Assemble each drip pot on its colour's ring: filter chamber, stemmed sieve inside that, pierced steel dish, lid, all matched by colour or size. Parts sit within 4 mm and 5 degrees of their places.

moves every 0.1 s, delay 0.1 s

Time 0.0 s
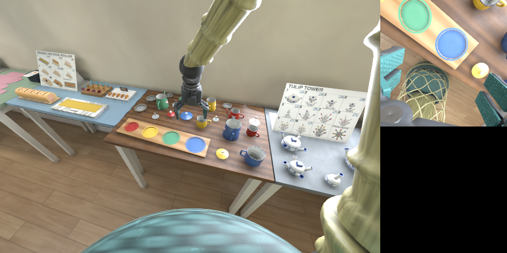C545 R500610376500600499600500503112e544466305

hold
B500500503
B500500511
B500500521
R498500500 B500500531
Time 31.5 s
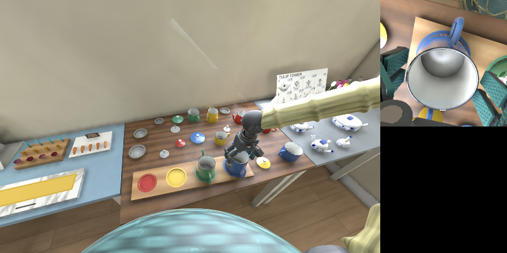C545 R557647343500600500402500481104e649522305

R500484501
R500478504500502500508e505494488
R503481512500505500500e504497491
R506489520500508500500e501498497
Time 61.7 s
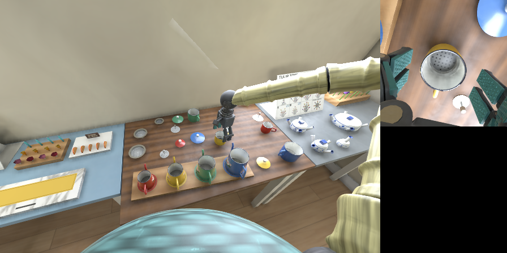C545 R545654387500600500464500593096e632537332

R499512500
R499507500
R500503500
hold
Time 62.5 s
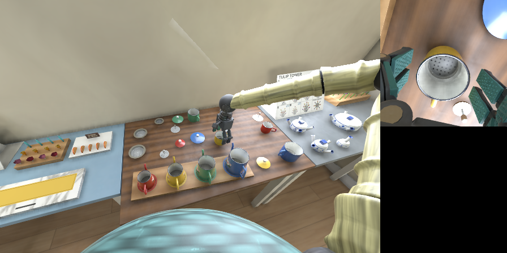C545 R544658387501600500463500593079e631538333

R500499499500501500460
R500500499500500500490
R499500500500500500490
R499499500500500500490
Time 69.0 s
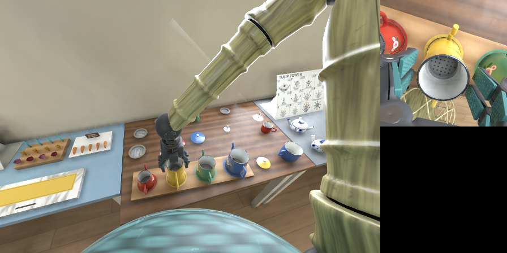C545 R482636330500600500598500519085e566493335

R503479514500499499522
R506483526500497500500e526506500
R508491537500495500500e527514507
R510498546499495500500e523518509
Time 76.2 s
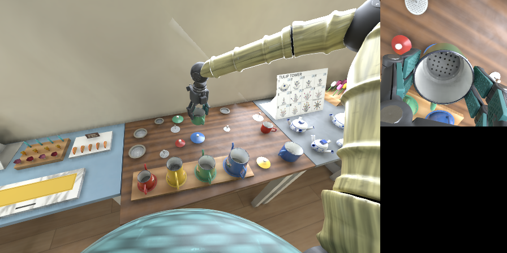C545 R511626395500600501591499541078e602513339

R506500449499506500500e514485484
R506500449499506500500e513484483
R506500449498506500500e511485483
R506500449498506500500e510486484
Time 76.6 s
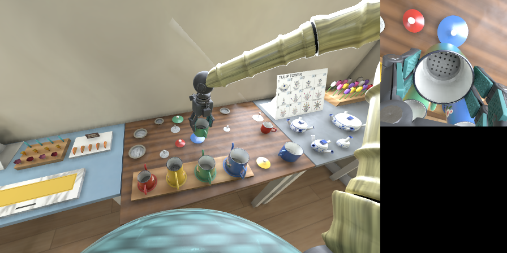C545 R513626373500600501595500533078e608506331

R506500450499505500500e509486484
R506500450500505500500e507486484
R506500451499506500500e506487485
R506501455499506500500e504488487
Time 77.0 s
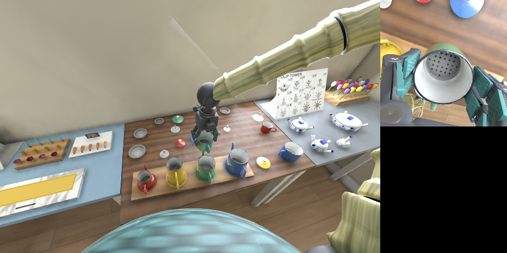C545 R516626351500600501597500524078e611499324

R505504464499504500500e501492492
R503506473499503500500e499496497
R501505485e498499500
R500503493e498500501
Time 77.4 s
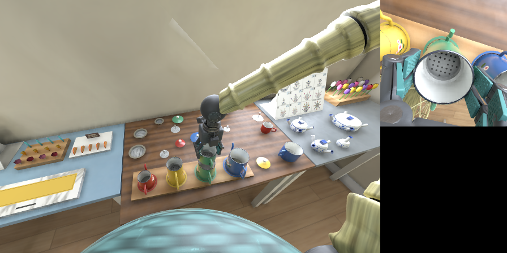C545 R518628339500600500598500519078e611497322

Re499501501
hold
R500500500
hold
hold
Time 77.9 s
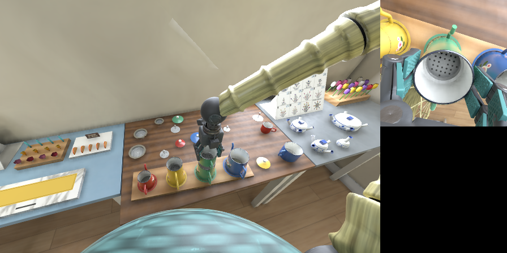C545 R518629338500600500598500520078e611497322

R500501497
R500504495
R500509496
R500513498
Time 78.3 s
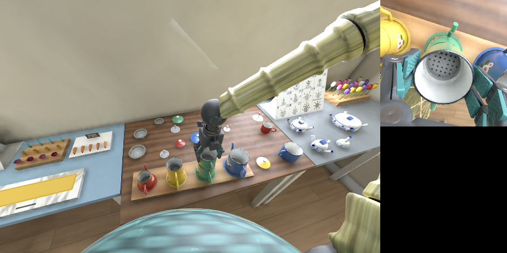C545 R518631337500600500598500520078e610497323

R499511500
R499506500e498504504
R500502499e500503502
Re501502501
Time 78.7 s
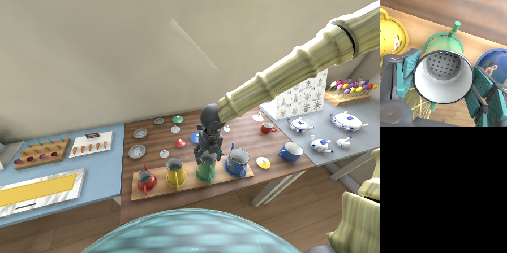C545 R518634337500600500598500520078e608498325

hold
hold
R500501500500500500516
hold
hold
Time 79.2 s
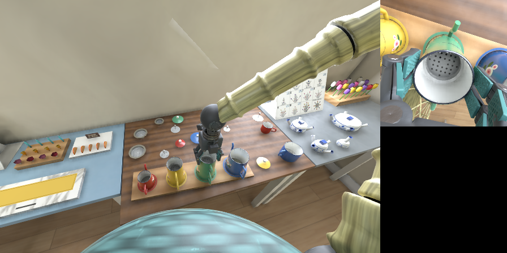C545 R518635336500600500598500520090e608499325

hold
hold
hold
R500496500
R501491500
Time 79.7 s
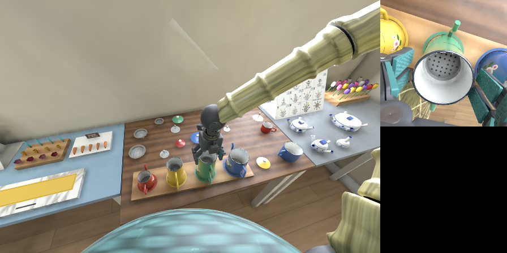C545 R518635336500600500598500520094e608498325

R507482501500498500500
R514476503500495500518e527498479
R525480505500490500500e539506476
R536489507500486500500e546513474
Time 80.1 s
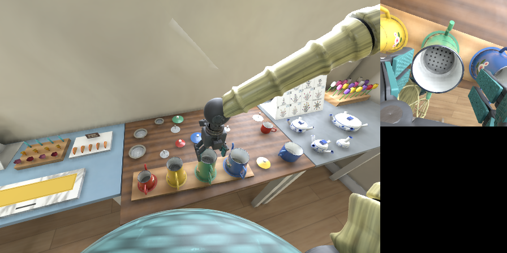C545 R523626338500600500597500525102e620498316

R543495510500484500500e550519471
R547498510500482500500e551524469
R550500510500481499500e549526467
R551500511500481499500e546527466
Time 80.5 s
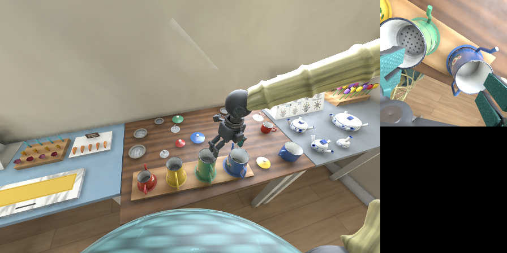C545 R542624341499600500587501549112e643508302

R550500511500482499500e543529465
R550500511500482499500e539529464
R550501510500481499500e535531464
R550502511500481499500e532533465
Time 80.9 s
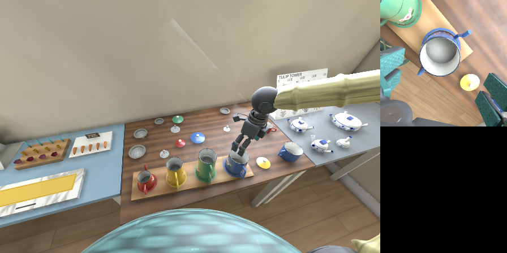C545 R564624346499600500569501572112e661523285

R549506511500482498500e529535468
R549511511500482498500
R550516511501481499500
R550520511501481499500
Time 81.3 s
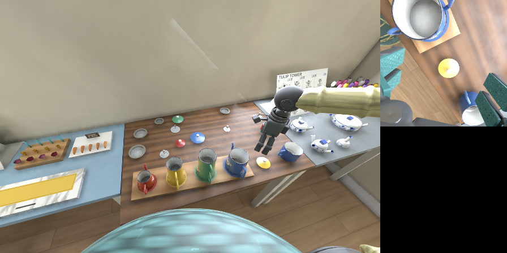C545 R586628351499600500546501589112e673539270

R550522511500482499500e516538476
R549523511500482499500e514538477
R548523511501482499500e511536479
R548522511501482498500e509533481
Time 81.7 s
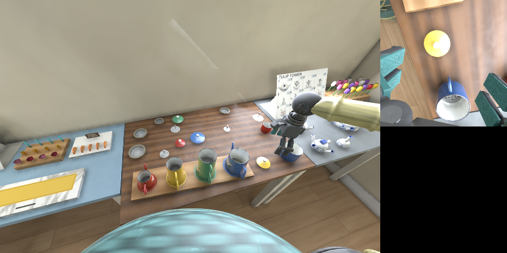C545 R608638355498600500519501598112e680557259

R548523510500482498500
R547522510500482499500
R539518509501485499500
R530514507501489498500
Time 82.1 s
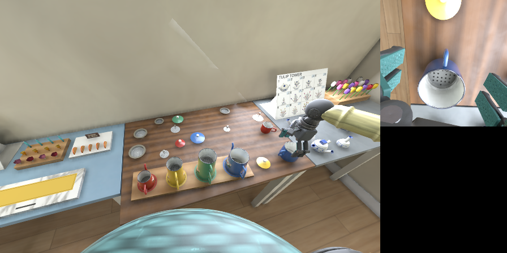C545 R629647359499600500492500600112e682569253

R518508505501494498500
R508503502500497499500
R502500501
hold
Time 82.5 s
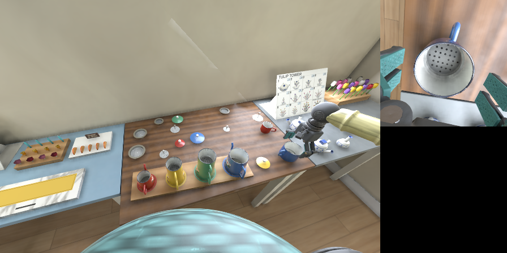C545 R635651361499600500483500599112e681570252

hold
hold
hold
hold
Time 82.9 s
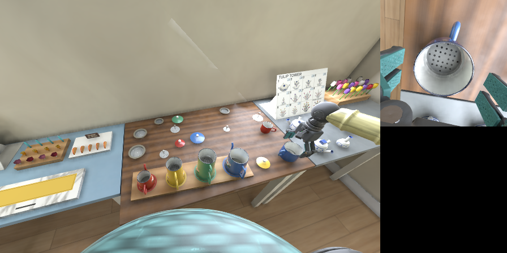C545 R636651361500600500483500599112e682570252

R500503499
R499506499
R498509500501499500500
R497512500
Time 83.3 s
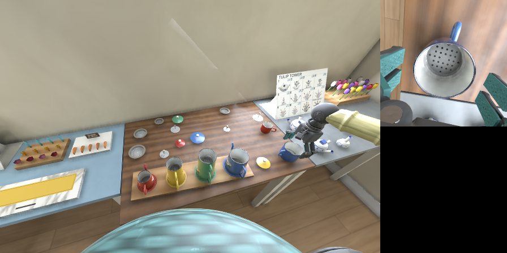C545 R636653361500600500483500599112e682570253

R498510499
R499506500
hold
hold
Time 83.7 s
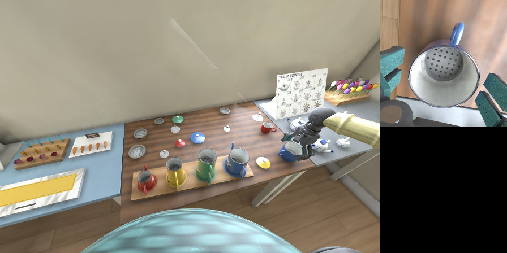C545 R636657361500600501482499598112e682569254

R499499500500500500460
R499499500500500500460
R499499499500500499460
R499499499500500499460
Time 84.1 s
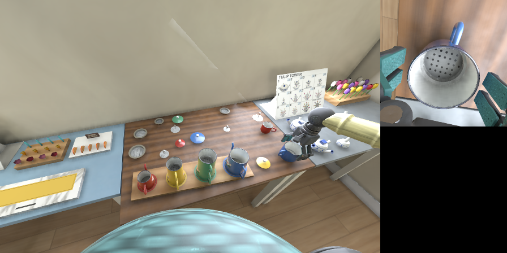C545 R636657361500600501482499598093e682569254

R500500500500500500490
R500500501500500500490
R499500500500500500490
hold
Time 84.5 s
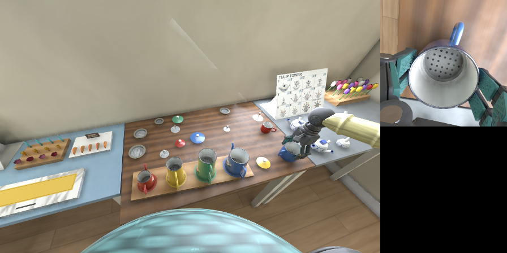C545 R636657361500600501482500598088e682568254

hold
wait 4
R499498500
R499496500
R496489499500498500500
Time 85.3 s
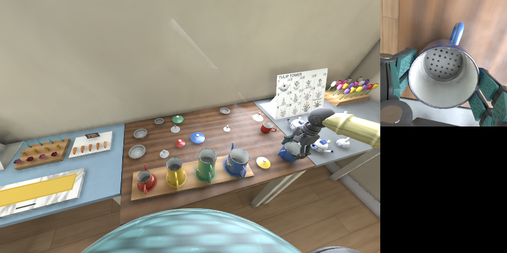C545 R635656361500600501482500598088e682569254

R491482498500495500500
R484477496500492500500
R478474495500488500500
R474473493499485500500
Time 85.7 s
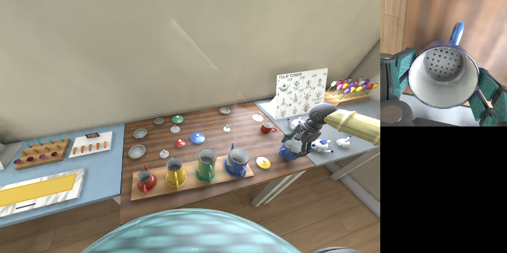C545 R630649360500600501473499596088e682568253

R470472493500483500500
R468472493500483500500
R469473492499483500500
R469473492499482501500
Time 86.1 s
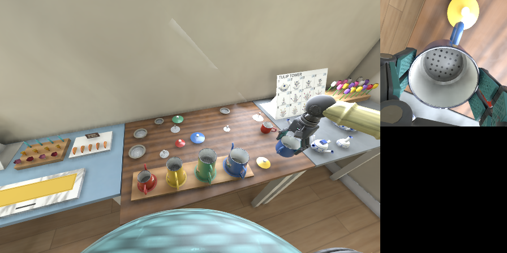C545 R618637357501600501449500586088e681560256

R468473493500482501500
R468475493500482500500e494478512
R469479492500482500500e494480511
R469486492500482501500
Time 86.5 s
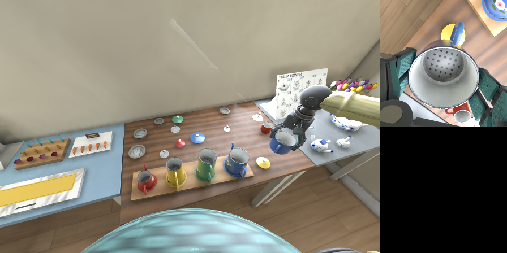C545 R604626353501600501427500569088e678550261

R469491493500483501500
R469496493499483500500
R468498493499482501500
R468499493500482501500
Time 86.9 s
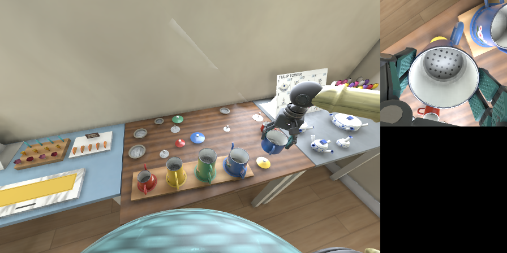C545 R591622350501600500411501546088e673539269

R469500492500482501500
R469499492500482501500e488485520
R469500493500483500500e488486521
R469500493500483500500e485483522
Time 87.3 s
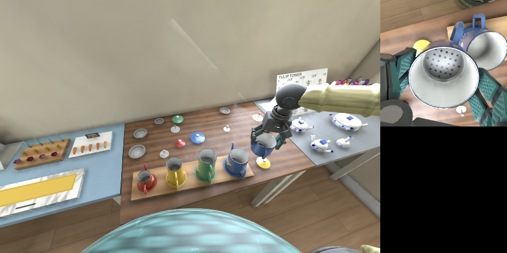C545 R577623347500600500402500520088e668531278

R469500493500482501500
R470502493500483501500
R472504494500485501500
R477505495500487501500
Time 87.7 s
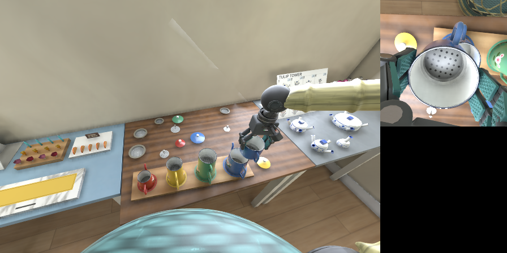C545 R564623344500600500400500494088e660523288

R483504496500490500500
R490503497500494500500
R495501499
hold
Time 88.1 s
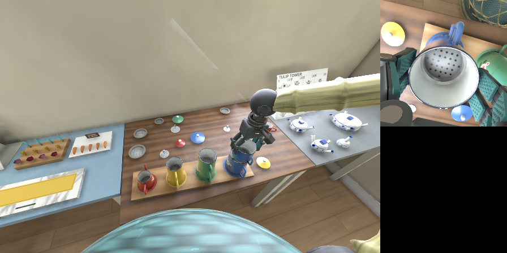C545 R557625342500600500402500481088e657521293

hold
R499502503
R498505505
R498510504
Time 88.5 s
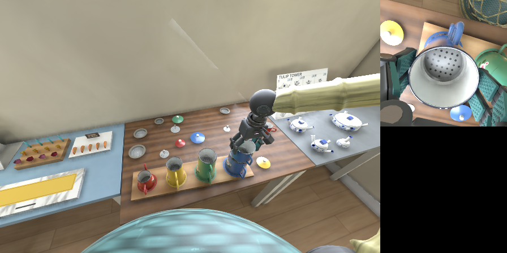C545 R557626343500600500402500481088e656521294

R499513501e499507507
R499510500
R500506500
R500502500
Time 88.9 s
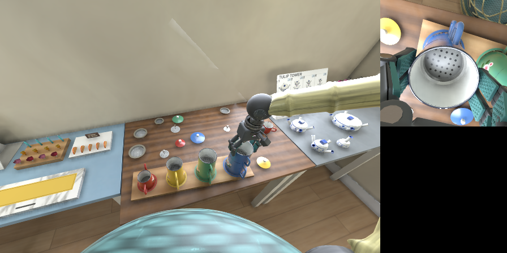C545 R557631344500600500402500481088e655523297

hold
hold
R499501500500500500516
hold
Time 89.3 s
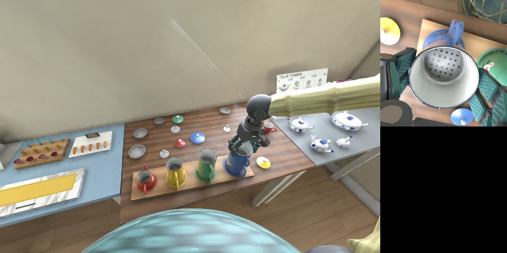C545 R557631344500600500402500481088e655523297

hold
hold
hold
hold
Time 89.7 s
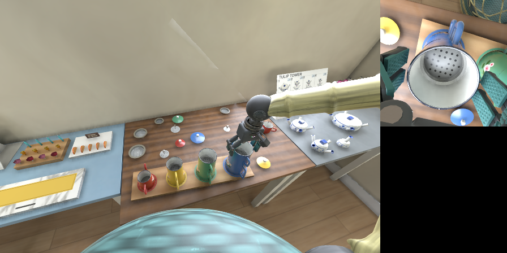C545 R557631344500600500402500481104e655523297

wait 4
R499495500
R499490500
R500482500
R502475502500502500482
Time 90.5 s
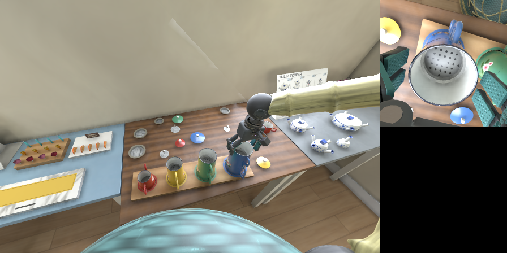C545 R557628344500600500402500481104e656521295

R507477507500506500500
R512484512500509500500
R517492518500513500500e507505492
R521498522500517499500e507507495
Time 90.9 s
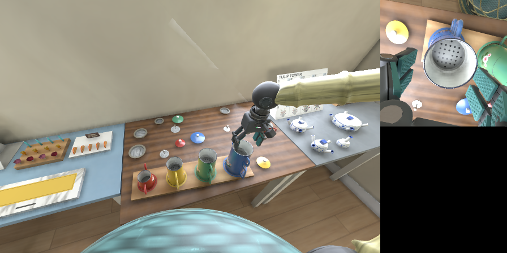C545 R561619348499600501400499492086e658521289

R523502523500518499500
R523505524500518500500
R524508524500519500500
R524511524500519499500
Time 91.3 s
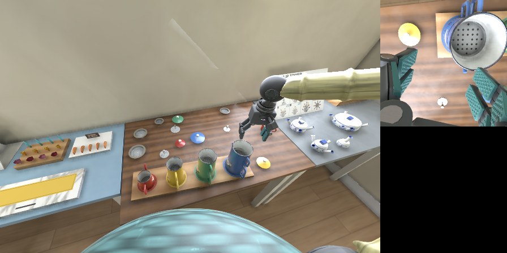C545 R571621358499600500402499520086e661524288

R524513524500518499500
R523514524501518499500e502508503
R523515524501519500500
R524514524501519500500
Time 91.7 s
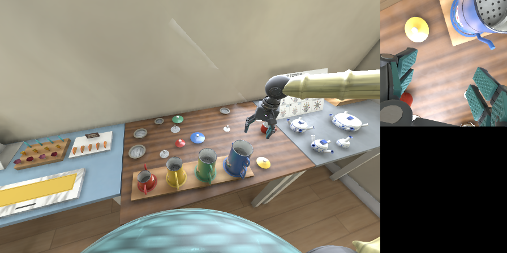C545 R582627369500600500412500547086e661527289

R524514524500518499500
R523514523500518499500
R523514524501518499500e499506508
R524515524501519500500
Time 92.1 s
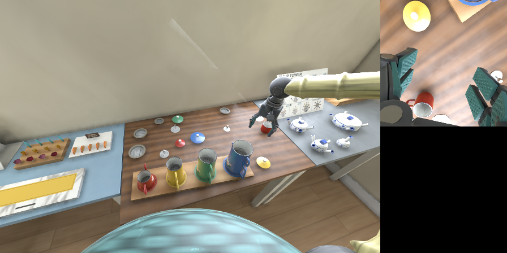C545 R593633379500600499429500570086e660529293

R524515524501519500500
R523515524501518499500
R523514524500518499500
R523514524500519500500e496507512
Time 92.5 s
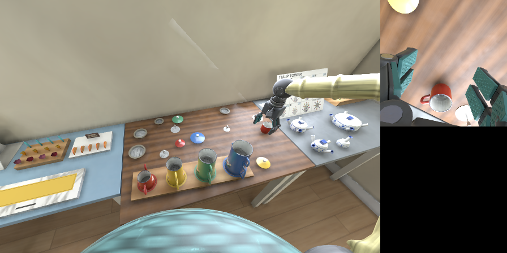C545 R604641390500600500452500588086e658531298

R524514524501519500500e496507511
R524514523501518499500e495507512
R523514523501518499500
R521513522501517500500
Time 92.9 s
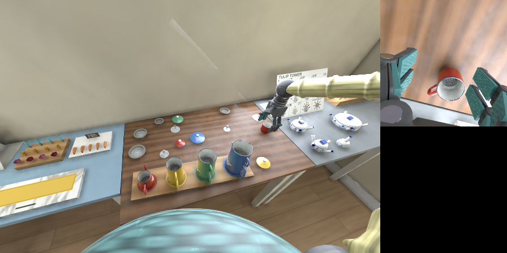C545 R615647401500600500479500598086e656534304

R517510518500514500500
R513508513500510499500
R508504508501506499500
R503501504501503500500
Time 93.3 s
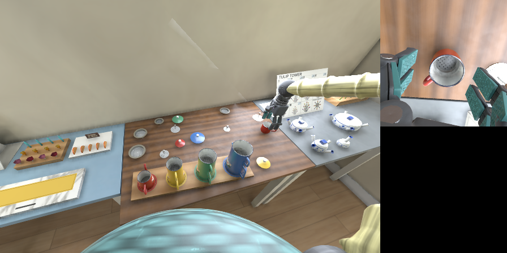C545 R622652408500600499498501600086e654536308

R500499501
hold
hold
R498501500500499499500
